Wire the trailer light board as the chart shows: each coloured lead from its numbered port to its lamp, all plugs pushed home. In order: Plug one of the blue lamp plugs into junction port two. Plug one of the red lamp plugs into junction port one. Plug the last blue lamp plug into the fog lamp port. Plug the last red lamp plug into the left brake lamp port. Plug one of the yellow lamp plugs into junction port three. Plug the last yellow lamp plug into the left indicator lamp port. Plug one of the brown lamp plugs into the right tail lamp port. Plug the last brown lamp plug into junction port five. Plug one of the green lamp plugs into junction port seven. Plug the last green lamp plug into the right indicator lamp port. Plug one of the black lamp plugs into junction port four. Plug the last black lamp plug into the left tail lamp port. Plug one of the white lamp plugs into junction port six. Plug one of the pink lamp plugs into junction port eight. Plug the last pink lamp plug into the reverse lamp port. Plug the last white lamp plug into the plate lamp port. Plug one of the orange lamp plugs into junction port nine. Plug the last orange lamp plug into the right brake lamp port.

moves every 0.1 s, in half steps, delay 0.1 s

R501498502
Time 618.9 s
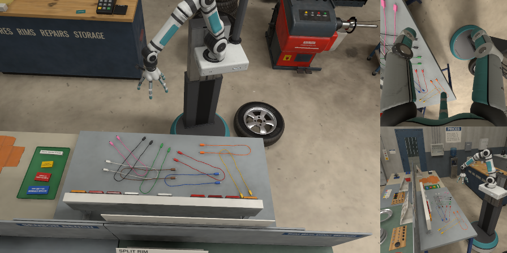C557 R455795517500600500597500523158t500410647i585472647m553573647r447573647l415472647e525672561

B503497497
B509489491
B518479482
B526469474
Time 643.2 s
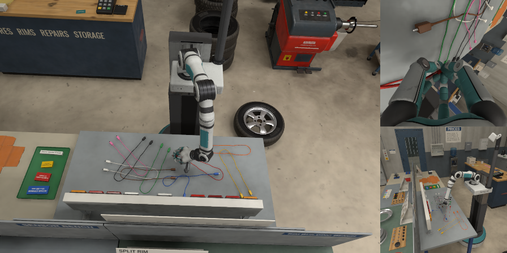C557 R493863433427564524469438572005t500484646i506494641m505505641r495508642l484503644e529729456

R514486480500468503500
R516490479501466502500
R516492476500464503500
R516492476500464503500
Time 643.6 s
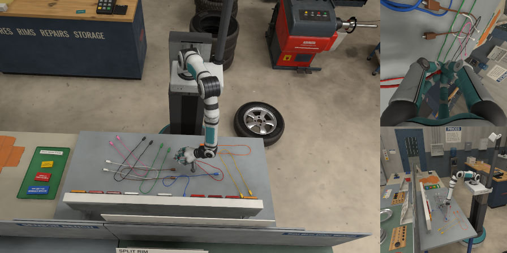C557 R497861427422562505453436561005t500484646i506494641m505505641r495508642l484503644e534727458

R515494474498464501500
R515494474498464501500
R518496474500466503500
R519496473500466503500
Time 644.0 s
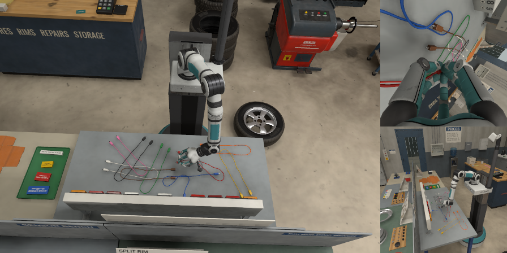C557 R501860420422561483439436547005t500484646i506494641m505505641r495508642l484503644e538725460

R516496473498464501500
R516496473498464501500
R518498472498464501500
R518498472498464501500
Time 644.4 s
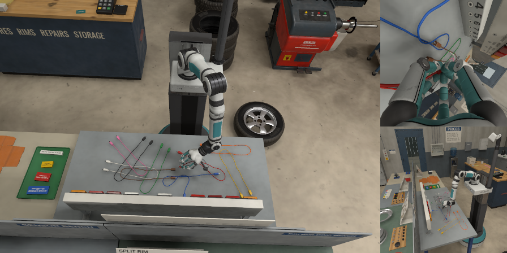C557 R505860412429560463430435529005t500484646i506494641m505505641r495508642l484503644e540724461

R517498470498466501500
R517500470498466501500
R517500467498464501500
R517500467498464501500t500520487i483509486m488486487r512483485l527498483
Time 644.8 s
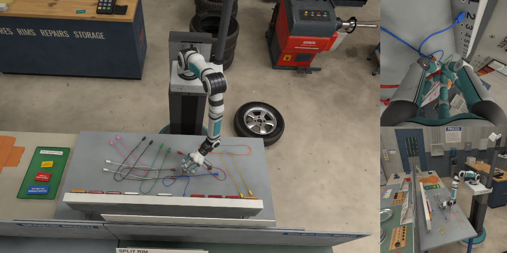C557 R510860404441558444426434510005t500484646i506494641m505505641r495508642l484503644e539724460

R514500467497464500500t500519488i484509487m489487488r511484486l525498484
R513502466497464500500t500522486i481510484m488485485r513482483l528499481
R511502464498464501500t500524484i478511481m486483482r514480480l531499478
R510504463498464501500t500525482i477511479m485481480r515478478l532500476
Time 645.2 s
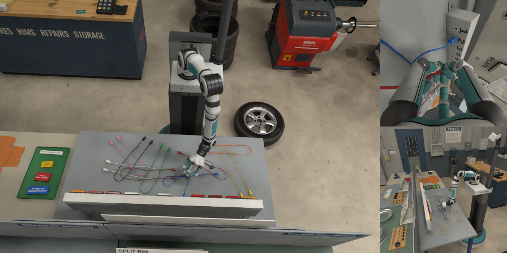C557 R514861396457557430426433490005t500485646i506494641m505505641r495508642l485503644e534725459

R509506461497464500500l533499476
R506508458497466500500
R499510456497468500500
R496510459497470500500
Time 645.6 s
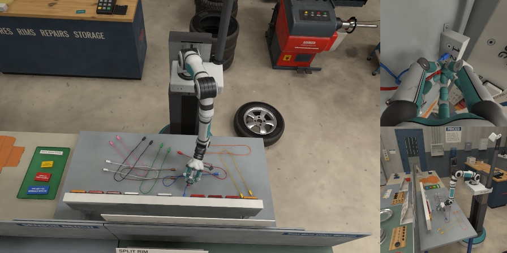C557 R516863386476556421431433473004t500485646i506494641m504504640r495508642l485503644e527728455

R495510463497476500500
R494510468499484498500
R494504481499490498500
R495500497500496500500t500520487i483510486m489487487r512483485l526497483
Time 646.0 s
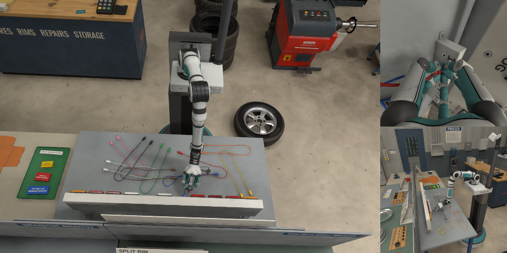C557 R516865379487555417435432465004t500485646i506494641m504504640r495508642l485503644e520731453

Rt500518489i485509489m491489490r510485488l523497486
hold
R500500500
R504508499494502500500
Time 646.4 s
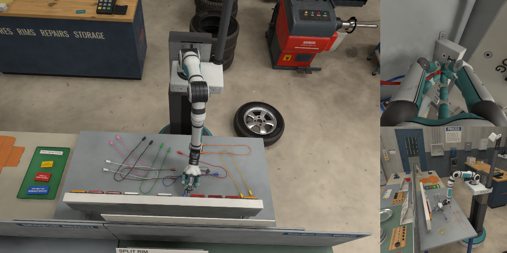C557 R516866379488555418436432464005t500484646i506494642m505504641r495508642l485503644e520732453

R506516498492502499500
R506518495
R505514490498500501500
R502510490
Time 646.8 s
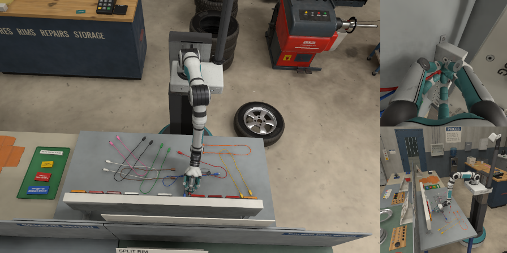C557 R518869377487552416436431467005t500484646i506494642m505504641r495508642l485503644e522737452

R502506490
R501500492i485509488l524498485
R498498491
R496498493
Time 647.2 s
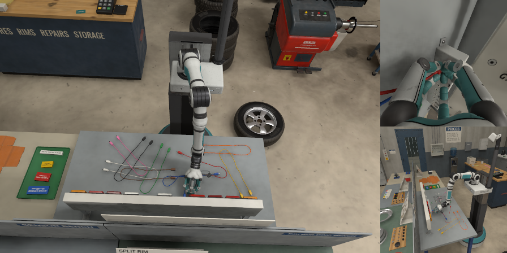C557 R518870374487552416436431467005t500484646i506494642m505504641r495508642l485503644e522739452

R498500494
R498498491
R497498487t500521487i482510485m488486486r512482484l527499482
R497500484t500523484i479511481m486483483r514480481l530500478
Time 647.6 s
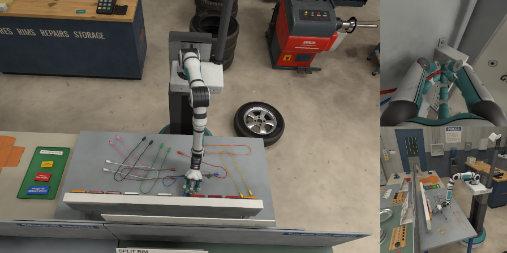C557 R518871373487552416436431467005t500484646i505494642m505504641r495508642l485503644e522739452

R497500481t500526482i477512478m485481480r515478478l533500475
R497498479
R497498479i477512479
R499500483l532500476
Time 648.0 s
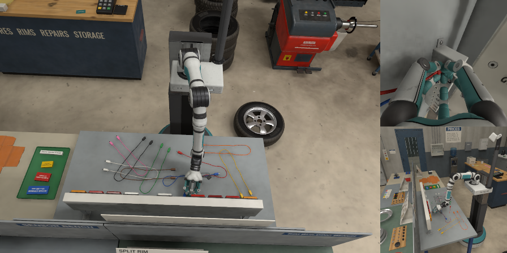C557 R518871372487553416436431467004t500485646i505494641m504504640r495508642l485504644e522740451

R498498486
R498498494
R498498501
R498498507
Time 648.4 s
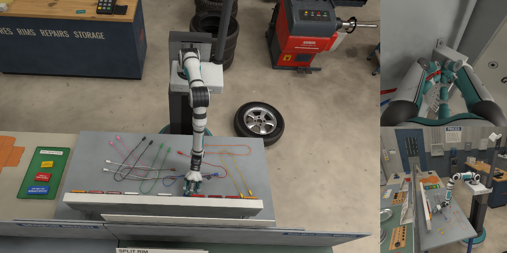C557 R518871372487552416436431467004t500485646i505494642m504503640r495508642l486504644e522740451

R498498510
R498498510t500523484i479511481m487484483r513479481l529499479
Rt500520488i484510487m490488489r510483487l524498485
Rt500522485i481511483m488486485r512481483l527498481
Rt500524483i478512480m486483482r514478479l531499477
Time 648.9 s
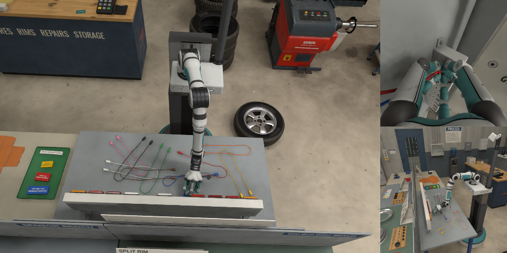C557 R518871372487552415436431468004t500484646i505494642m505504641r496508642l486504644e522740451

R498498507t500525482i477511479m485482481l531501476
R498498504t500517488i486508487m491490489r509485486l523499484
R498496501t500500497i505502500m503506501r497501499l503494497
R498494501t500488501i520497505m511519506r488513504l488490503
R498492504t500486501i521496505m512519506r487515504l485489503
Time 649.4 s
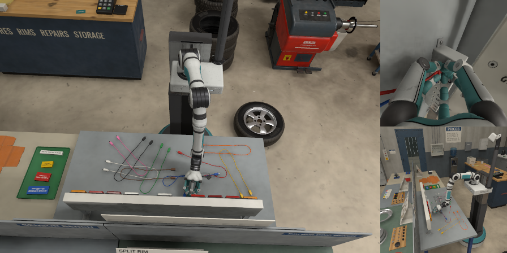C557 R518870372487552416436431467009t500482645i507493641m506506641r495510642l484503643e522739452

R499492508t500488501i517498504r490512504l486488503
R499490508t500498501i505500502m504506503r497503502l492492503
R499488511t500499500i504500501m505506502r498502501l494491501
R497488518t500497500i506499500m506509502r497504500l492493500
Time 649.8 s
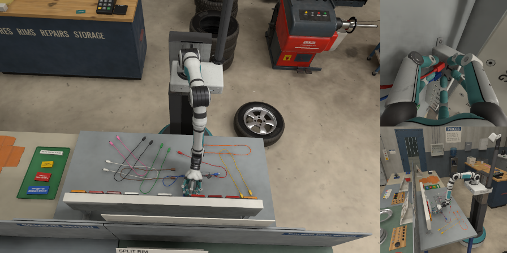C557 R518869373487552416436431467039t500471647i526491647m515521646r484522647l471491647e522737452

R499488530500496500500m505506501l493494500
R500486540502490499500i504499500m502503500l494497500
R504482551502482499500m500500499l497499500
R508482559503476500500l499501500
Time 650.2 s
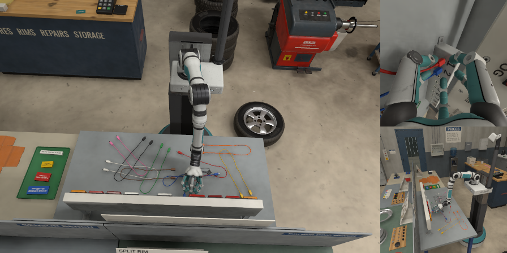C557 R518866380491553415437431464050t500467646i531490646m520527647r481526646l464485647e520732453

R514482559504470499500l502503500
R516484552504464499500l505504500
R516486544503462500500l505504500
R519488534504462502500
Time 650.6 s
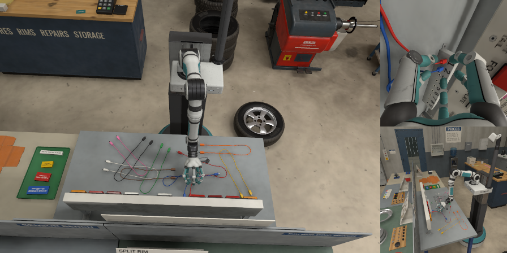C557 R522863392511555417448432448050t500467646i531490646m520527646r481526646l466488647e513726454

R519488526506464500500
R520490520506464500500
R520492514503462500500
R520494512503462500500
